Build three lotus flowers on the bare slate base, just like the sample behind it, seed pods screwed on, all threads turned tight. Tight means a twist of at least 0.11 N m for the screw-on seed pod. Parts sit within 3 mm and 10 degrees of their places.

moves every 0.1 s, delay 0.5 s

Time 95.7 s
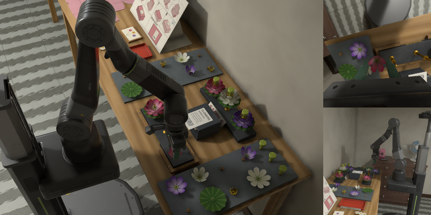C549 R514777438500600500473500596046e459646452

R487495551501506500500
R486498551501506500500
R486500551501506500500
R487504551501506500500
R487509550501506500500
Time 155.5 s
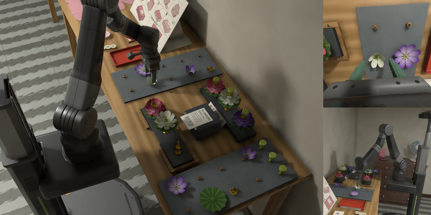C549 R491795551501600500459500591063e454662510

R500512500
R500513499
R500509499
R499505498
R499501499
hold
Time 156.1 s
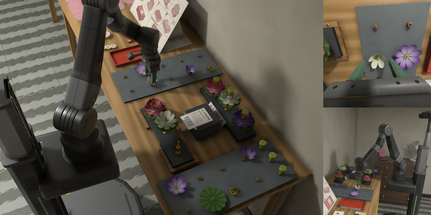C549 R491797551501600500459500591063e454663510

hold
R500499499500500500483
hold
hold
hold
hold
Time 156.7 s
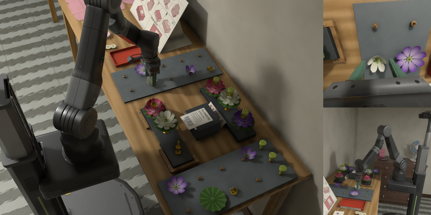C549 R491801551501600500459500591063e456665513

hold
hold
hold
hold
hold
hold
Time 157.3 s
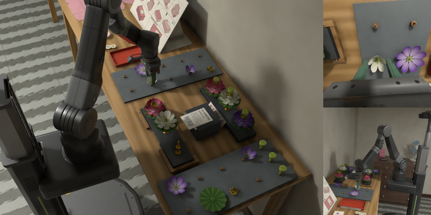C549 R491800551501600500459500591047e456665513

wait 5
R500491499
R500482496500501500500
R502476484500503500500
R505473472500506500500
R508472462500507500500
R509473456500508500500
R510476453500509500500
R510477452500509500500
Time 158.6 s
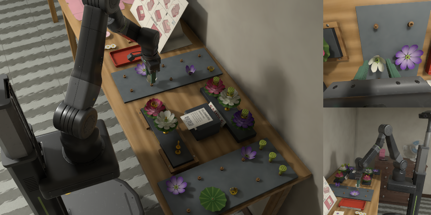C549 R492797550501600500459500591046e455663510

R510478451500508500500
R510480450499508500500
R510482450499509500500
R511483450499509500500
R511485449499509500500
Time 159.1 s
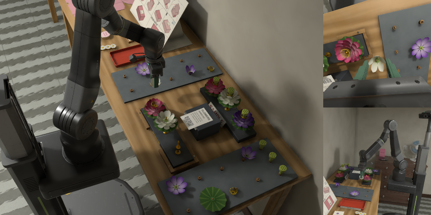C549 R497781528500600500474500596046e452652491

R511488449500508500500
R510494453500508500500
R508500460499507500500
R506506473499504500500
R504510486499502500500
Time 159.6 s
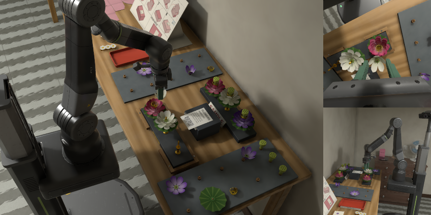C549 R503771501500600500490500599046e447645472

R501508495
hold
hold
hold
hold
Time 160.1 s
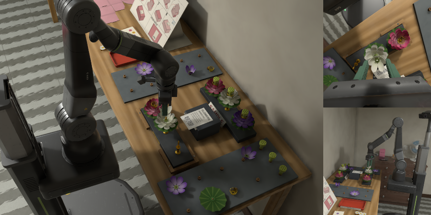C549 R507770480500600501501499600046e446644463

hold
hold
R500500501
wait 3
R500503499
R500506499
R500506500
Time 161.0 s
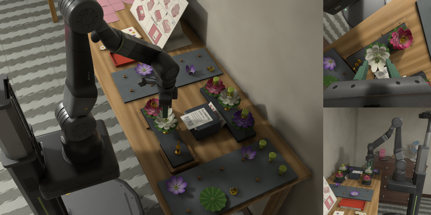C549 R507772480500600500502500600046e448644464

R499505500
R499503500
hold
hold
R500504499
R500509499
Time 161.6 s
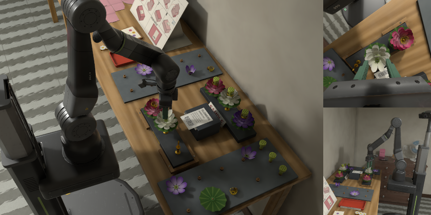C549 R508774480500600500502500600046e450645465

R500509500
R499506500500500499513
R499503500
R499501500500500500500
R500500500
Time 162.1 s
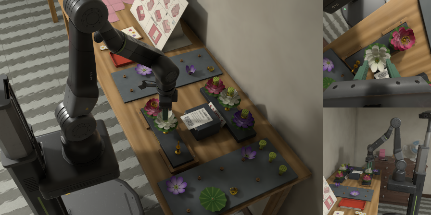C549 R507776480500600500502500600046e451645466

hold
hold
hold
hold
R500491501
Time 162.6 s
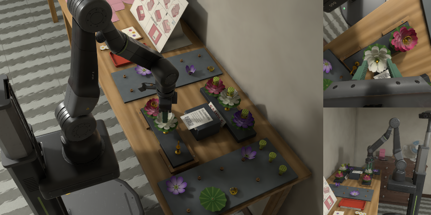C549 R507779480500600500502500600059e453646467

R503483505500501500481
R511482518500504500500
R520486533500506500500
R525491542500507500500
R527496545500507500500
R527499546501508500500
R527501546501508500500
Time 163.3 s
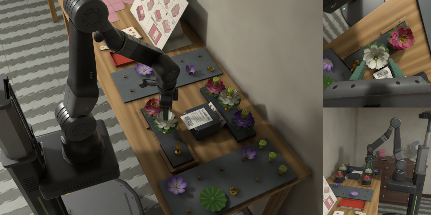C549 R508775481500600500502500600059e451645466

R527503545501508500500
R527504545501508500500
R527505546500508499500
R527506545500507499500
R527508545501507500500
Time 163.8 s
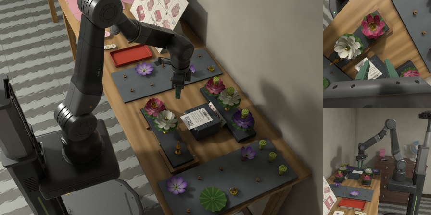C549 R523771506500600500517500598040e459649476

R527509544501508500500
R527510544501508499500
R526510544501508499500
R526512544501508500500
R526515543501507500500
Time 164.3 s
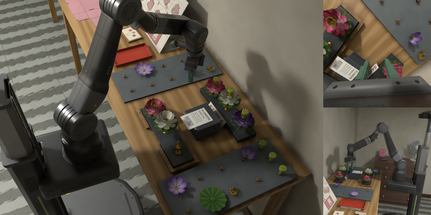C549 R538774531500600499531501595040e472660492

R526518542500507499500
R525519540500508499500
R521522535501507499500
R517524528501506500500
R510521517501504500500
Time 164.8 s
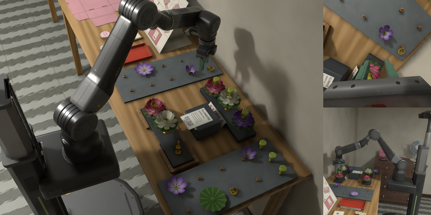C549 R553781556499600500546500589040e484676509

R505516507
R501507501
hold
hold
hold
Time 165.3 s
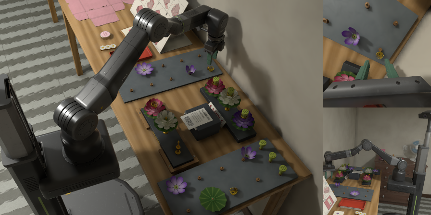C549 R564793576499600499557501582040e493701523

hold
hold
R499498498
hold
R500498498
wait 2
R499506499500502500500
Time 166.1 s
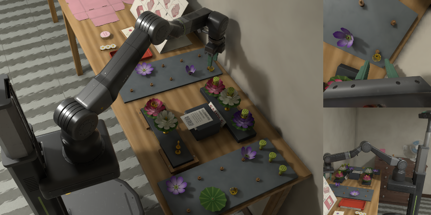C549 R565796577500600500557500582040e495706525

R499512499500503500500
R499516499500503500500
R499516499
R499513499500502499500
R499508499
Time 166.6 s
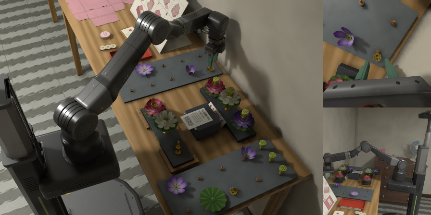C549 R565796577500600500558500582040e495705525

R499504498500500500500
hold
hold
R499499499501500500482
hold
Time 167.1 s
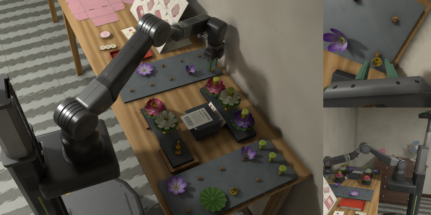C549 R565804577500600500561500579040e496709526

R500498499500500500500
hold
hold
R499500499
hold
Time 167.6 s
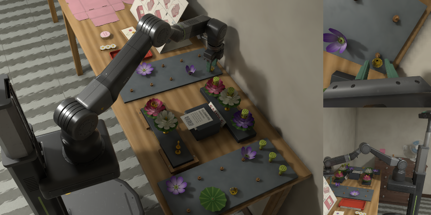C549 R565805577500600500561500579040e496709526

hold
R499491499
R499481498
R496469493500499500500
R492462485500498500500
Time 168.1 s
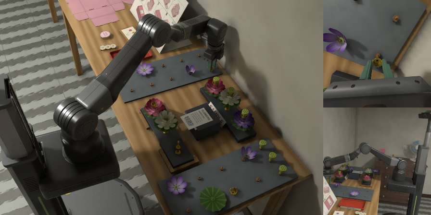C549 R565805577500600500561500579026e496710526

R485462475500497500500
R480467466500496500500
R477473460500496500500
R475477458500496501500
R475481457499496501500
R475483456499496500500
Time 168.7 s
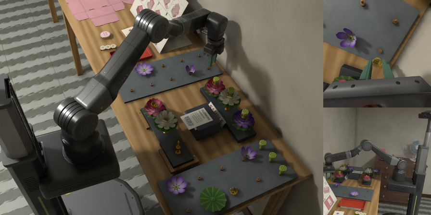C549 R563793574500600500560500580026e493700523

R474485455500496500500
R473487454500496500500
R474489454499496501500
R474490455499496501500
R473491455500496500500
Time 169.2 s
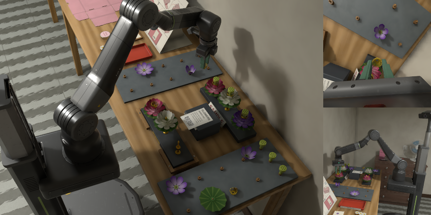C549 R551779553500600500554500584026e483676508

R473492454500496500500
R473493454499496500500
R474494455499496500500
R473495455500496500500
R473497454500496501500
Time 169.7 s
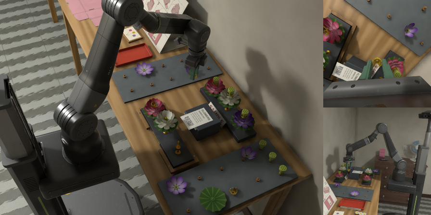C549 R537773528500600500547500588026e472659492

R473499454499496501500
R474501456499496500500
R477503461500497500500
R481507469500498500500
R489510481499498500500
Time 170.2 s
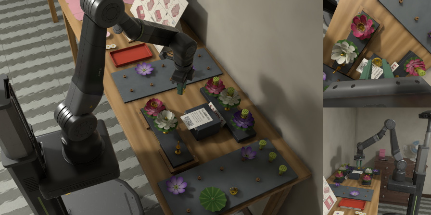C549 R523770503501600501540499592026e459649476

R496511492
R499507498
hold
hold
hold
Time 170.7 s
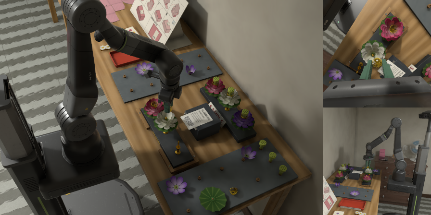C549 R510771481500600501534499594026e449645465

hold
R500500501
R500501501
hold
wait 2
R499502500
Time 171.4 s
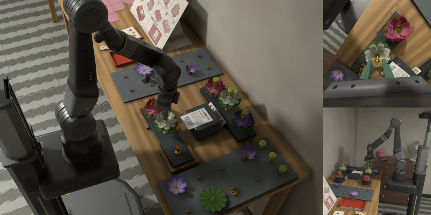C549 R509774479500600500533500594026e451645465

R498504501
R498505501
R499505500
hold
hold
hold
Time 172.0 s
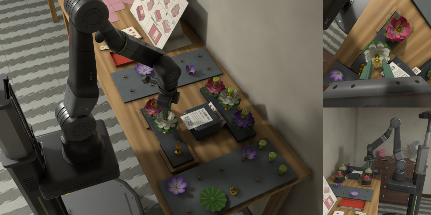C549 R509775479500600500533500594026e451645466

R500500500500500500510
R500500500500500500505
hold
hold
hold
hold
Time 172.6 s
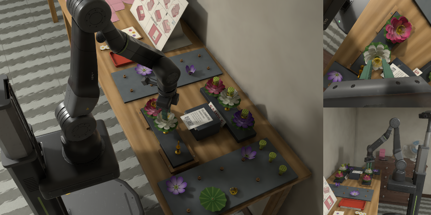C549 R509777480500600500533500594026e453646467

R500498500
R500496500
R499496499
R499497499
hold
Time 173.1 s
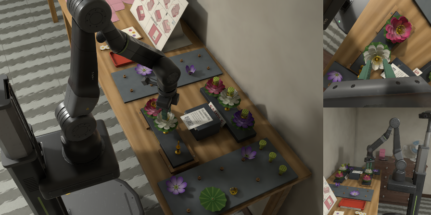C549 R509777480500600500533500594031e453646467

R500500500
hold
R500496499
R501490497
R506489488500500500540
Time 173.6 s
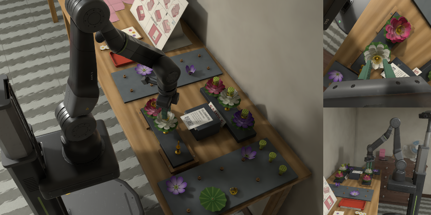C549 R509776480500600500533500594031e452645466

R513493475500500500540
R519499464500500500540
R523504458500500500540
R524507455500500500540
R524508454499500500539
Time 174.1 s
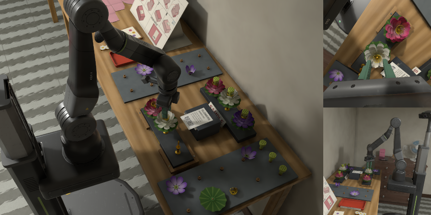C549 R509774479500600500533500594031e450645465

R524510455
R524512455
R524513455500501499500
R524513455
R523514456
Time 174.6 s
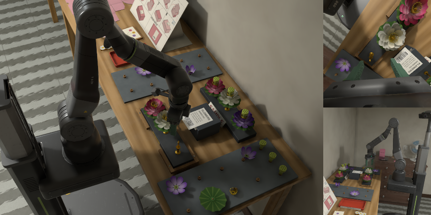C549 R520774460500600501533499594083e458646460

R523515456
R523516456
R523517457
R521518461
R518518466
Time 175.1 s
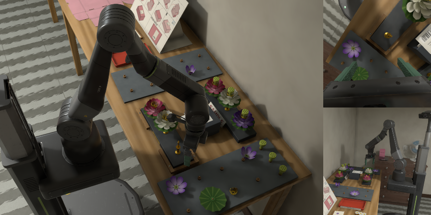C549 R533780436500600501534499594110e474652452

R513516474
R508513484
R503509493
hold
hold
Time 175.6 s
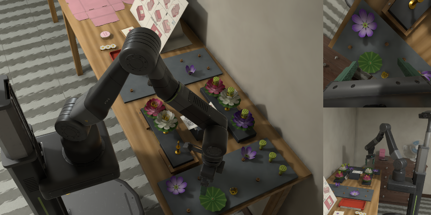C549 R546790412500600501534499594110e490662440

hold
hold
hold
R498499501
hold
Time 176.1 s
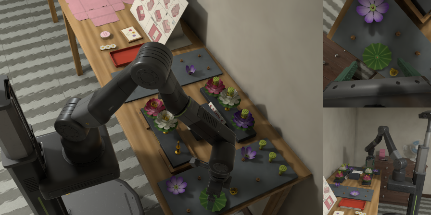C549 R551796404500600501534499594110e497668435

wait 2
R499507501
R500516501
R500522501
R500522500
R499518500
R499511501
R499504501
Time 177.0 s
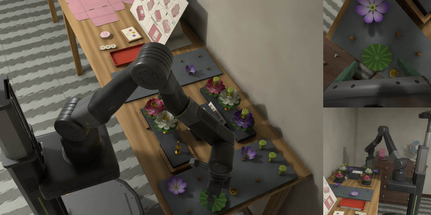C549 R550797404500600500534500594110e497669434

hold
hold
R499499500500501500481
hold
hold
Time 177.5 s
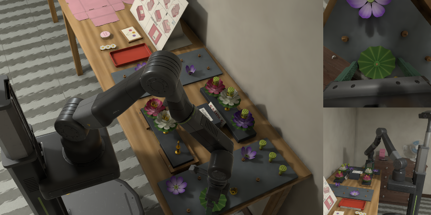C549 R551808404500600500534500594110e503675433

hold
hold
hold
hold
hold
hold
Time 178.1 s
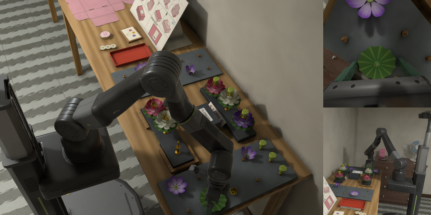C549 R551808404500600500534500594110e503675433

hold
R499491501
R498482502
R493473510
R487469520
R482470530
R477474536
R475478540
R474481541
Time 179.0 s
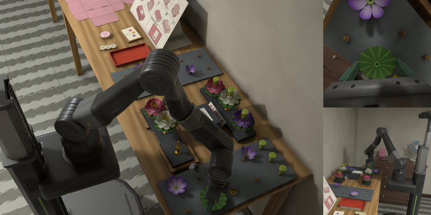C549 R551804404500600500534500594096e501673434

R474484542
R474486543
R474489544
R474492543
R475496539
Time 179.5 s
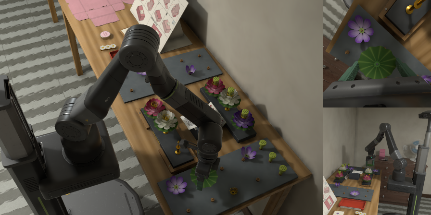C549 R541790421500600500534500594096e487659444

R479500533
R486505522
R492507512
R497505505
hold
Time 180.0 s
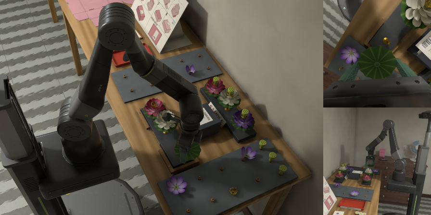C549 R527783444500600500534500594096e471651456

hold
hold
hold
hold
R500500500
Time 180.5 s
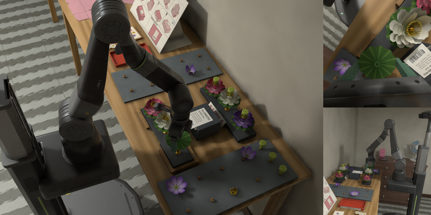C549 R520785455500600500534500594096e468650461

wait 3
R499503500
R499506499
R499506500
R499505500
R499503500
hold
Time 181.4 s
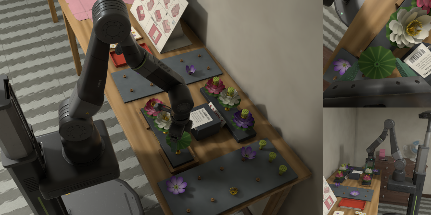C549 R520785455500600500534500594096e468650461

hold
hold
R499505500
R499511500
R499515500
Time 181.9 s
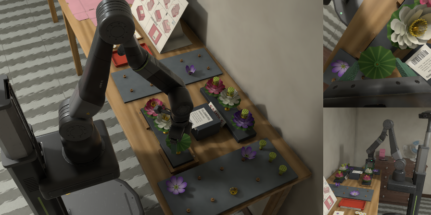C549 R520788454500600500534500594096e471651461

R499516500
R499514500
R499509500500500500514
R499504500
hold
hold
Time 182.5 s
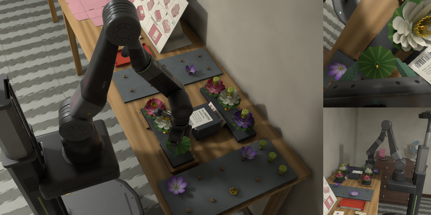C549 R520793454500600500534500594096e475653462

hold
hold
R499490500
R499479500
R499466501
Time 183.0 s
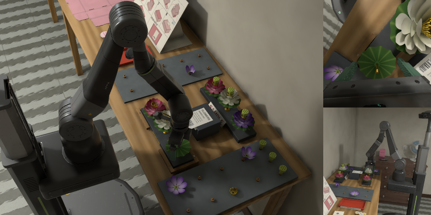C549 R520797454500600500534500594110e479655463

R498457503500499500494
R495456513500498500500
R491460526500497500500
R488469537500496500500
R486478544500496500500
R486486548500496500500
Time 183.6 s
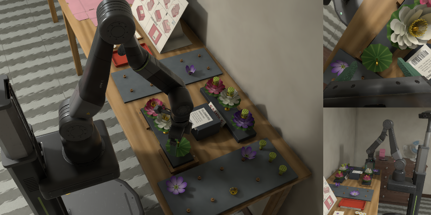C549 R520786455500600500534500594110e471651461

R485491550501496500500
R484496550501496501500
R484499550501496501500
R485502550501496500500
R485504550501496500500
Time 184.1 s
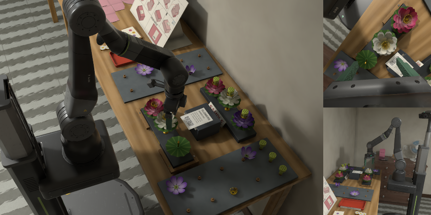C549 R514768473501600499528500596104e450645462

R485506550500496501500
R485507550500496501500
R485509550501496500500
R484510549501496500500
R485512549501496500500
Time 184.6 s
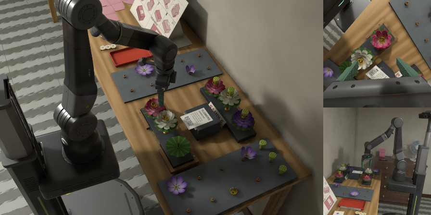C549 R506767500501600500521500598104e446644468

R486513549501496500500
R485514549501496501500
R485515548501496501500
R486518547501496500500
R486520546501496500500
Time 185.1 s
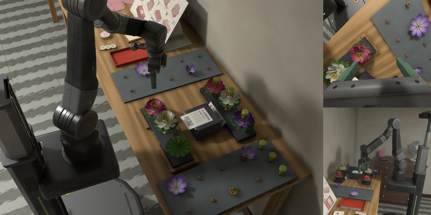C549 R497771527501600499513501599104e448648481

R486522545501497500500
R487524543501497500500
R489525537501496500500
R491525528
R494522516501498500500
